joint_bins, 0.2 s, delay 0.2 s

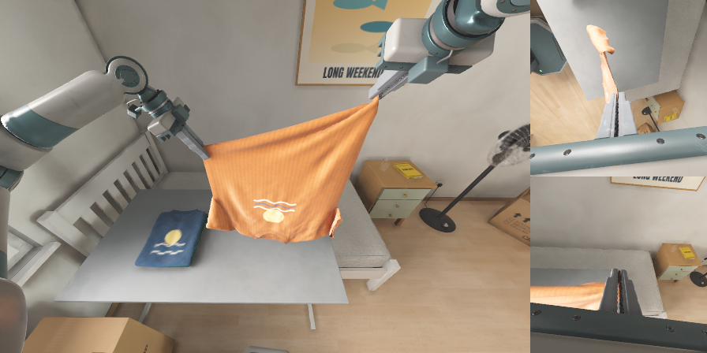R joints 123 46 -81 124 78 -94 -101, 596 -206 804, 77 -1 -64, -3 -100 -3, 5. L joints 90 56 -67 108 103 -85 146, 599 244 606, 17 -42 -89, 98 7 16, 3. Torso joints 925. Base. Camera 141 9 920, 76 7 -65, 9 -100 0

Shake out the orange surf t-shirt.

128 128 128 128 128 128 128 6 128 128 128 128 128 128 128 0 128 128 128 128
